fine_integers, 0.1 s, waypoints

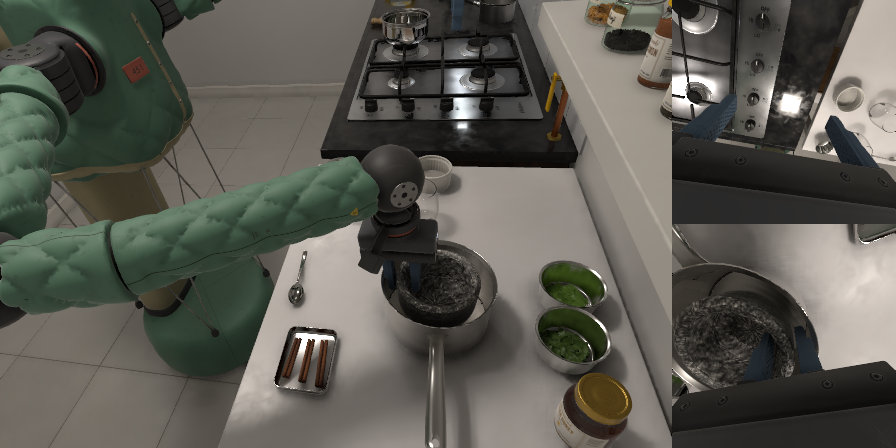R 827 -493 957, 8 -1 -100, -99 9 -8, 27. L 904 98 1177, 0 0 -100, 0 -100 0, 110. Camera 857 -945 1507, -20 71 -67, 98 18 -11
82680,-49322,95667,-20762,22781,-946,2695,90400,9798,117682,-31389,-1,25,11000

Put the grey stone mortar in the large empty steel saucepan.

82553,-49309,96871,-20772,22781,-1071,2710,90408,9835,117695,-31392,-21,7,11000
